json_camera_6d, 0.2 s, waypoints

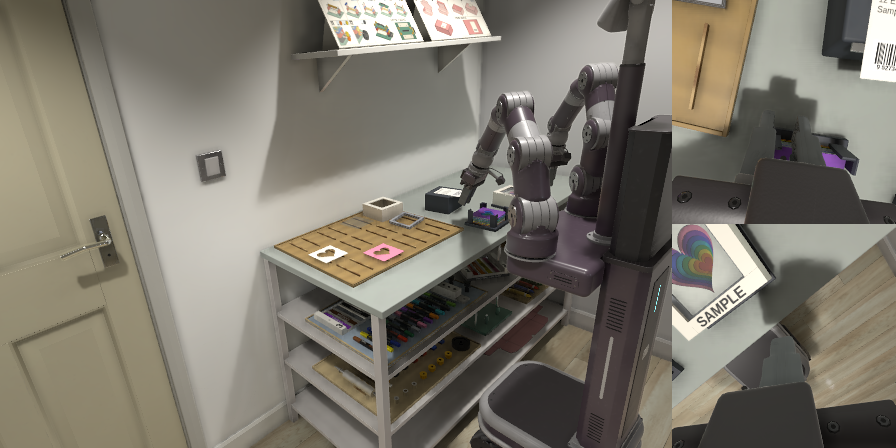R 816 -159 1659, 5 89 46, 97 -15 17, 0. L 482 -88 1619, -18 79 59, 71 -31 63, 19. Base. Camera 1445, -8 -93 -37
{"right": {"position": [0.816, -0.159, 1.659], "rotation": [-0.216, -0.440, 0.871, 0.975, -0.147, 0.168], "gripper": 0.000}, "left": {"position": [0.482, -0.088, 1.619], "rotation": [-0.683, -0.530, 0.503, 0.709, -0.312, 0.633], "gripper": 0.019}, "base": [0.000, 0.000, 0.000]}

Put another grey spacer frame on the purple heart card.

{"right": {"position": [0.816, -0.159, 1.659], "rotation": [-0.216, -0.439, 0.872, 0.975, -0.148, 0.167], "gripper": 0.000}, "left": {"position": [0.431, -0.083, 1.635], "rotation": [-0.695, -0.491, 0.525, 0.703, -0.311, 0.640], "gripper": 0.019}, "base": [0.000, 0.000, 0.000]}
